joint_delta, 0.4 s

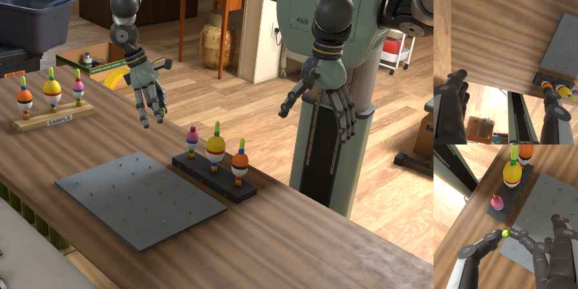R joints 104 71 -118 107 -66 28 105, 419 -314 174, -17 46 -87, 93 37 1, 7, tips 0 -13 144, 23 83 143, 0 12 147, -23 78 145. L joints 132 31 -125 104 -71 31 -113, 527 189 346, 0 0 -100, 0 -100 0, 126, tips 0 76 145, 23 -74 147, 0 -74 147, -23 -74 147. Torso joints 800. Base. Camera 1559 603 844, -75 -47 -46, -57 82 8

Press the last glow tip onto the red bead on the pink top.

R497515518621524462600493t500514494i500498501m500477489r500500500 L500499500499500500500500 B500500500
